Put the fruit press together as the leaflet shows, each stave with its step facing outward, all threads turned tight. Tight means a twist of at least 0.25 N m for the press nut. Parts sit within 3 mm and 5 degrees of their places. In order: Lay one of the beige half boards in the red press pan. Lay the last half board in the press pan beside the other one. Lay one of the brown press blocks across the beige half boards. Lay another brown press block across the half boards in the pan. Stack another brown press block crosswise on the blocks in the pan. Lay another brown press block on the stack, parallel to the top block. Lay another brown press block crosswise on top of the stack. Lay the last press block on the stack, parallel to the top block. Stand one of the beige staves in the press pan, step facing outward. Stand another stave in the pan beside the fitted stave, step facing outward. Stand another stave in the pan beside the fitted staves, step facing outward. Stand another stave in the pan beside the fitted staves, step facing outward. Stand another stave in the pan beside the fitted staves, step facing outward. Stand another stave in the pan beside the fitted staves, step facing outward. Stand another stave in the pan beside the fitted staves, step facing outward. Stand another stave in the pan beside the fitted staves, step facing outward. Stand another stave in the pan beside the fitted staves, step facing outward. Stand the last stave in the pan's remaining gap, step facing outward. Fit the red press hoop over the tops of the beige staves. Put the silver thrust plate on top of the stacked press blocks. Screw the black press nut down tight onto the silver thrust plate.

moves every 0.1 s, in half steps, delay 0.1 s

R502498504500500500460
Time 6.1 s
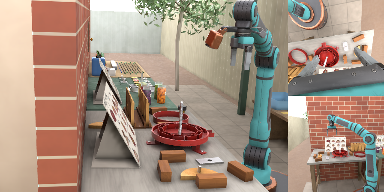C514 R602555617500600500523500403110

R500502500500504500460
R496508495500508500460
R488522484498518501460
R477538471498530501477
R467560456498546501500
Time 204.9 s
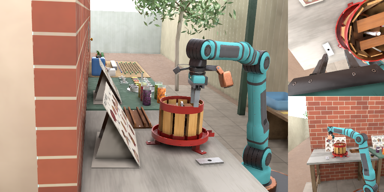C514 R560597603500600501488499599069

R568614438497480499500
R551634453497484499500
R536648469497488499500
R526652481
R519646489
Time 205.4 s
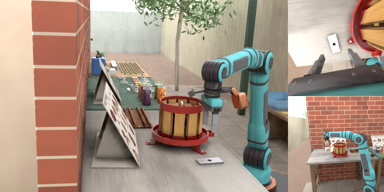C514 R571622592500600500475500597072

R513630494500498500500
R506600499500498500500
R503570501
R501538502
hold
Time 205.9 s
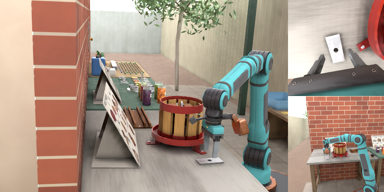C514 R573645590500600500474500596072

hold
hold
R503504501
R503510501
R504518503
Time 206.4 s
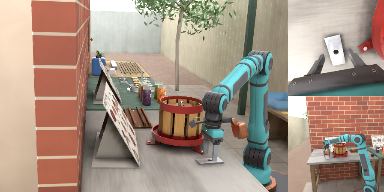C514 R573647590500600500474500596072

R502522504
R502522504
R501518502
R501510502
R501504502500500500460
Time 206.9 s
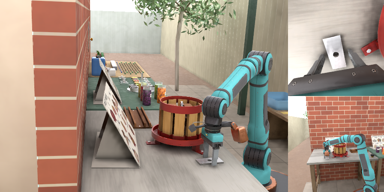C514 R573651590500600500474500596072

R501500502500500500460
R501498502500500500460
R501496502500500500490
R501494502500500500490
R501484502500500500490
R502468504
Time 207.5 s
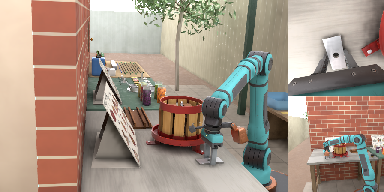C514 R573652590500600501474499596048

R502436504
R501404506
R497372508
R495350513
R493340521498502501500
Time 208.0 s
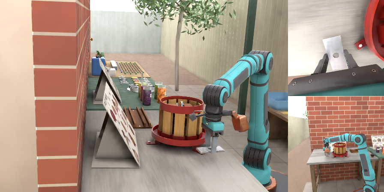C514 R573636591500600500473500596048

R488338530
R480344545
R473352560500504500500
R461368581500506500500
R451388601500508500500
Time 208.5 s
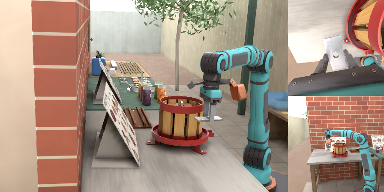C514 R568602600500600500476500597048

R440422620501508502500
R436452633501508502500
R431478642501508502500
R431494642501508502500
R436512633502508499500
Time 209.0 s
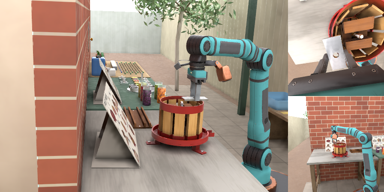C514 R555592626500600499481501598048

R445522616503508501500
R462530583
R478530551501504502500
R490522525
hold
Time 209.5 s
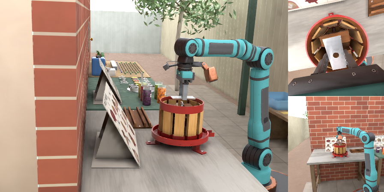C514 R546598642500600500485500599048

hold
hold
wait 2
R504498503
R504500503
R504504503
